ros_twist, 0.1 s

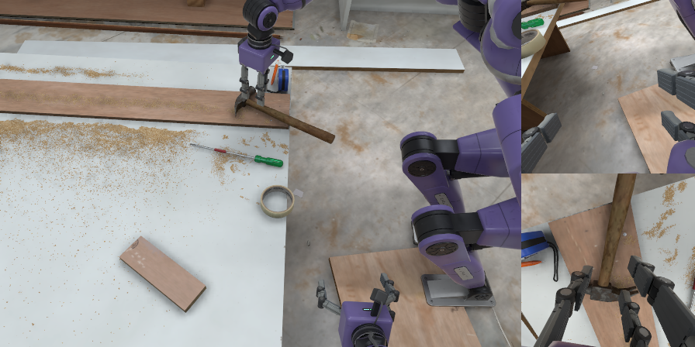R 650 -321 412, 2 1 -100, 47 88 2, 46. L 394 216 314, 4 -83 -56, -100 -3 -3, 128. Camera 586 551 1194, 4 -59 -81, -100 -7 1

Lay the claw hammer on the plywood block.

right_twist: {linear: {x: -0.028, y: 0.002, z: 0.019}, angular: {x: 0.38, y: -0.56, z: -0.01}}
right_gripper: {position: 0.046}
left_twist: {linear: {x: 0.000, y: 0.000, z: 0.000}, angular: {x: 0.00, y: 0.00, z: 0.00}}
left_gripper: {position: 0.128}
